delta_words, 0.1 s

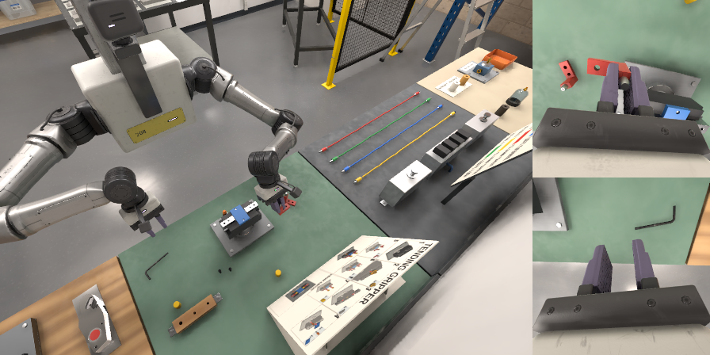R -332 688 318, 23 95 -23, -70 0 -71, 28. L 36 729 410, 27 91 -31, -77 0 -64, 11. Base. Camera 868, 0 81 59, 100 0 0

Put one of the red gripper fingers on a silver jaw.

R right 0 L left 52 up 18 away 7 cw 2 tipleft 1 close 11 B500500500
